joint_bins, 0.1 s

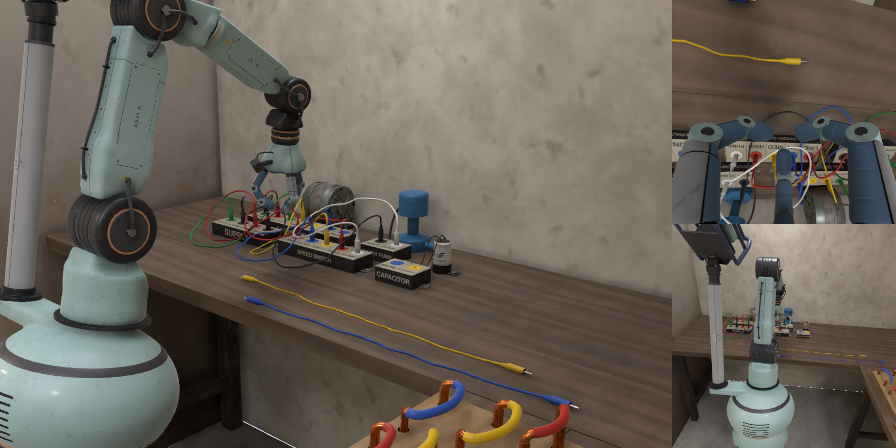R joints 5 -1 114 9 57 -76, 375 -2 149, 0 11 -99, 39 92 10, 27, tips 0 -22 132, 19 11 133, -19 11 133. Torso joints 134. Base. Camera -757 -1166 560, 72 64 -26, 66 -75 -1

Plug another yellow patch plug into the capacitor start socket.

125 125 136 127 122 102 50 128 128 128 128 128 128 128 128 128 128 128 128 128
